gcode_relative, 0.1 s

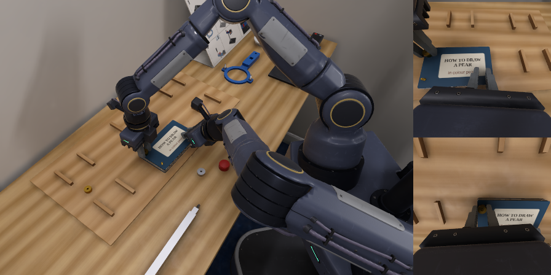R 539 -324 39, 0 0 -100, -64 -77 0, 20. L 402 -371 39, 43 -57 -70, -80 -60 0, 15. Base. Camera 487 206 731, -16 -61 -77, -98 20 4

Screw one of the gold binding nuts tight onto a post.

T1 G91 G1 X-0.2 Y-0.6 Z0.0 A-0.1 B-0.1 C-12.1 S0.0
